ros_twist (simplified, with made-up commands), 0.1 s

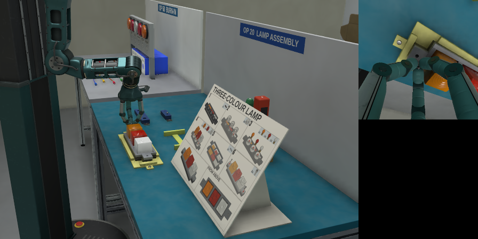R 260 111 66, 3 -5 -100, 57 -82 6, 5, tips 0 -10 153, 9 5 152, -10 6 152. Base. Camera 839 -1210 608, -26 90 -35, 96 28 1

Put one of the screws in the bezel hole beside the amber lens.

twist: {linear: {x: -0.010, y: 0.020, z: -0.039}, angular: {x: 0.00, y: 0.00, z: 0.00}}
gripper: {position: 0.000}
thumb: {thumb_x: 0.000, thumb_y: 0.000, thumb_z: 0.000}
index: {index_x: 0.000, index_y: 0.000, index_z: 0.000}
middle: {middle_x: 0.000, middle_y: 0.000, middle_z: 0.000}
cmd_vel: {linear: {x: 0.000, y: 0.000}, angular: {z: 0.00}}
